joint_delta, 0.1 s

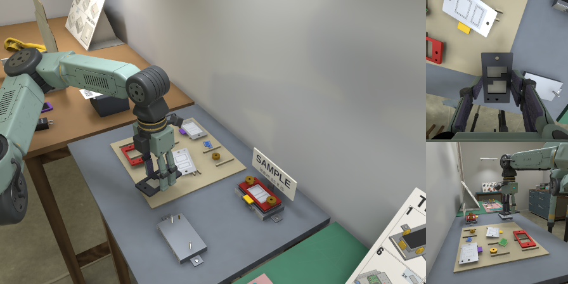R joints -54 102 71 130 69 96 -80, 557 -83 88, 0 0 -100, 2 -100 0, 55. Torso joints 578. Base. Camera 165 -621 673, 59 54 -59, 68 -73 1

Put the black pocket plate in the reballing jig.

R546477490503509521651490 B500500500
